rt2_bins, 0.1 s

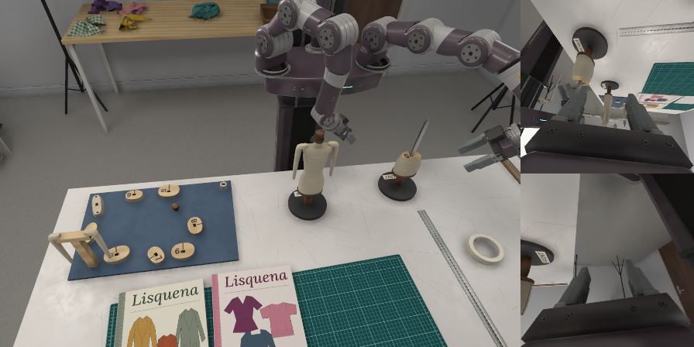R 208 87 123, -33 59 -74, -87 -49 0, 63. L 497 360 254, -16 -65 -74, 97 -24 0, 69. Base. Camera 1164 -356 975, -68 8 -73, 11 99 1

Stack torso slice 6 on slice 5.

0 128 128 128 128 128 128 83 128 128 128 128 128 128 69 128 128 116
